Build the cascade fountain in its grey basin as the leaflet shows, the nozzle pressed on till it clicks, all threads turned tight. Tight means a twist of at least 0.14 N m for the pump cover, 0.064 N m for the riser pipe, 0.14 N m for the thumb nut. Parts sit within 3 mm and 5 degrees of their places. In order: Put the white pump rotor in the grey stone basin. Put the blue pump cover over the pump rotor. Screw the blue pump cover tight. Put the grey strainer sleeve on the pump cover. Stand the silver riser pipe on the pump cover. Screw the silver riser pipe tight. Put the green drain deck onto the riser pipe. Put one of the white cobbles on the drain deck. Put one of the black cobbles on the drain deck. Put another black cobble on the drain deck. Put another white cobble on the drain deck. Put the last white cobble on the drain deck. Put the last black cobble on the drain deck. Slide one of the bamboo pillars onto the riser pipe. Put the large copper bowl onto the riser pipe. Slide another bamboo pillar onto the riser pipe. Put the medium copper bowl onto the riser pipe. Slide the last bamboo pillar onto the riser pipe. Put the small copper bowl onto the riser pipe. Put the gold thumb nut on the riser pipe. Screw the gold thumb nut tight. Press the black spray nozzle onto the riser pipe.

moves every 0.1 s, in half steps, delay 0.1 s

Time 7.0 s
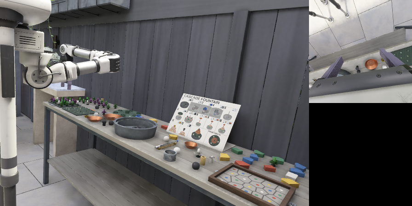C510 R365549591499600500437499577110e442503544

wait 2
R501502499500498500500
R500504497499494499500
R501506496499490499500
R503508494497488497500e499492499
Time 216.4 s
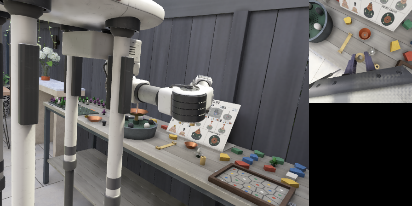C510 R552563516501586550600500499024e525523400

R421474580501480501500
R423474578501480501500
R423472578500480500500
R423472578500480500500
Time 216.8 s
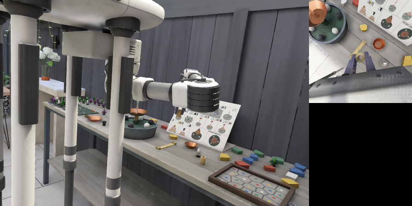C510 R536558532493587550599500514024e538517413

R423472578500480500500
R424474577501480501500
R423474578501480501500
R423474578500480500500
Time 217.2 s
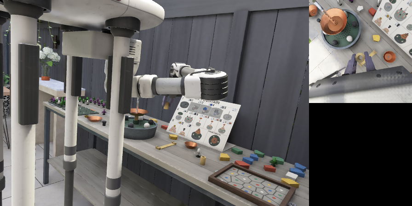C510 R519552548486587548596500528024e549510433

R423472578500478500500
R424472580501478501500
R425472578501480501500
R424472577501480499500
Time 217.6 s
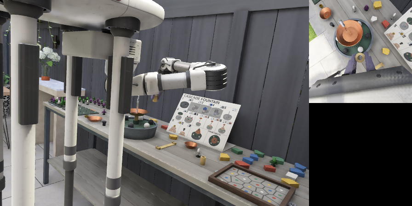C510 R503546565479587545590500543024e555503457

R423474578501480499500
R424478577501480501500
R431484570501482501500
R450500552500488500500
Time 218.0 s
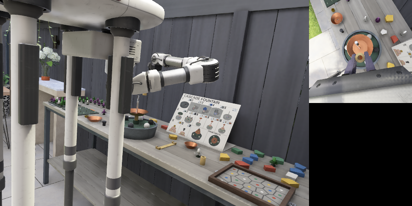C510 R487541581473587541583500556024e553499482

R468514534500492500500
R487514515
R496506504
hold
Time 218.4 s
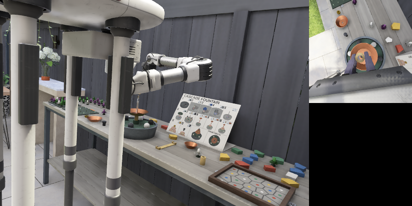C510 R479542589470587539579500561024e551499494

hold
hold
R501508501
R500514503
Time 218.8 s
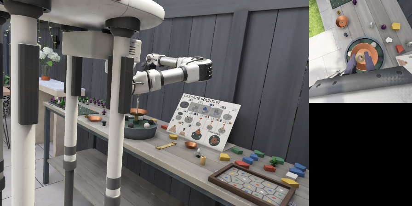C510 R479542589470587539579500561024e551499493

R499516501
R500514500
R500508500
R500504500
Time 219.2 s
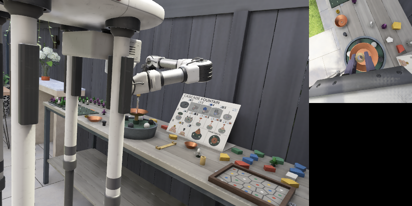C510 R479545590470587540579500561024e551500494

hold
hold
hold
R500522500
R500546500
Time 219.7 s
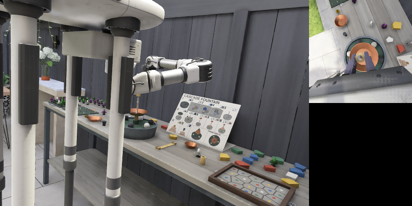C510 R479546590470587539579500561024e551500494

R500564500
R500570500
R499574499
R500572500
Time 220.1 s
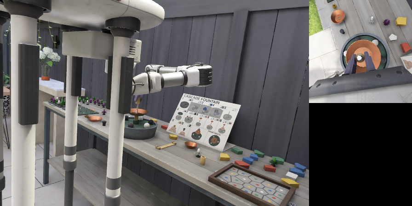C510 R479558590470587539579500561024e552505494

R500562500
R501550499
R499536499
R500524500
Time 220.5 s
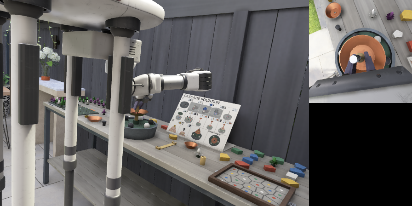C510 R479572590470587540579500561024e553511496

R500512500
hold
R501502499500500500500
hold
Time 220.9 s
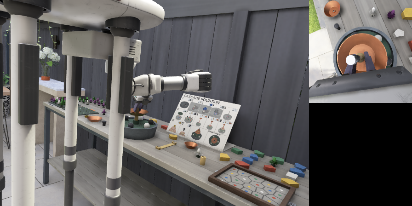C510 R479574590470587540579500561024e553512496

hold
R500502500500500500518
hold
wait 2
R500500500
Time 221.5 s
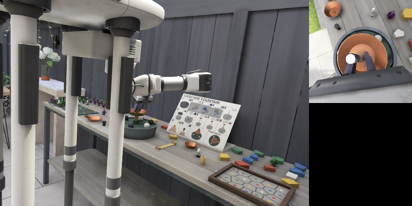C510 R479574590469586540579500561025e553513495

hold
hold
hold
R509486489
R519472473
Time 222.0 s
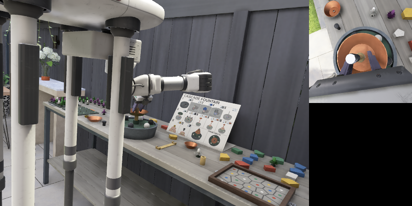C510 R479574590469586540579500561042e553513495

R530462454
R532462438
R515474427
R488488425
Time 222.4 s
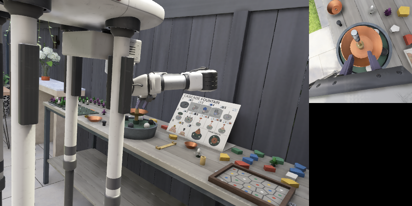C510 R485566579470586540579499561042e555509484

R454494444
R431496469
R432498488
R451500495
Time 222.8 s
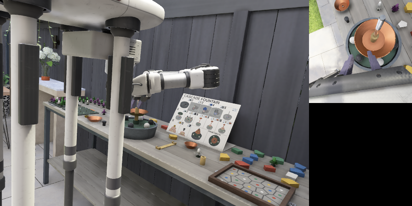C510 R475565569470586540579499561042e556506479

R475500497
hold
hold
hold
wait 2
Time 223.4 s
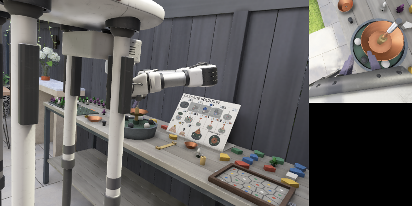C510 R470565568470586540579499561042e555504484

B500504500
B500510500
R499500501 B500517500
R497500503499500499500 B499523500
B499529500
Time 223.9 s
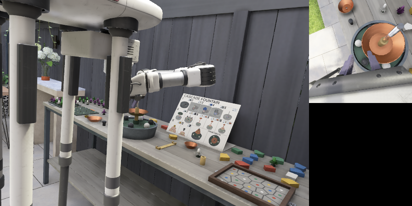C510 R469565570469586540579500561042e552504486

B499534500
B499538500
B499541501
B499542501
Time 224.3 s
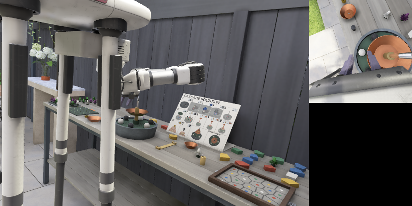C510 R458565580470587540579499561042e542504496

B499542500
B499540500
B499538500
B500534500
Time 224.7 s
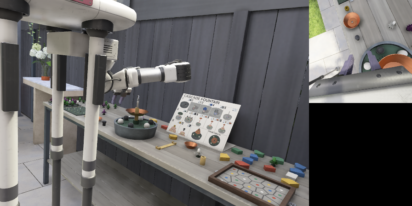C510 R445565592470587540579499561042e529504508

B500530500
B500524500
B499518500
B499511500
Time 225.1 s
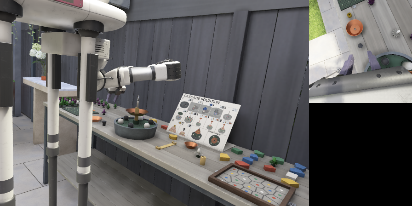C510 R436565601470587540579499561042e520504517

hold
hold
hold
hold
